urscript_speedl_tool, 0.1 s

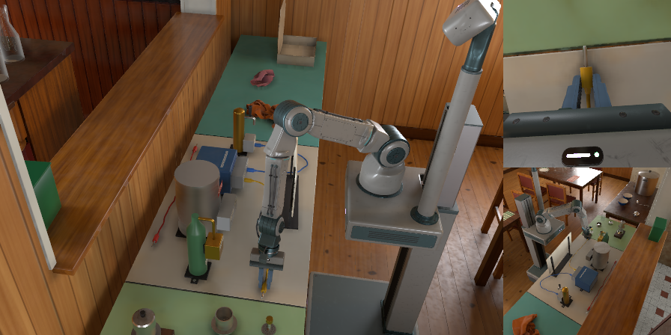R 78 1281 1064, -6 95 -31, -99 -1 16, 17. Base. Camera 2045, 2 60 80, 100 -3 0

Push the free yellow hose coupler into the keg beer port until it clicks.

speedl(in_tool([-0.022, 0.030, -0.168, -0.21, -0.06, 0.53]), a=5)
rq_move(254)
set_base([0.000, 0.000, 0.00])
